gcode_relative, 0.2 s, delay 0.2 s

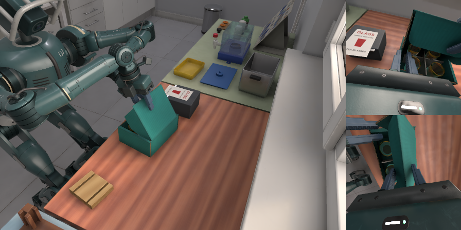R 527 21 158, 27 18 -95, 96 1 27, 42. L 489 126 109, 91 1 -41, 0 -100 -3, 14. Base. Camera 923 -613 733, -32 70 -63, 89 45 5

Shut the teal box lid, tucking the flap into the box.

T1 G91 G1 X-6.3 Y0.3 Z-9.3 A0.2 B-5.4 C0.0 S41.5
T2 G91 G1 X5.8 Y12.0 Z1.5 A4.4 B-0.3 C-2.1 S14.0
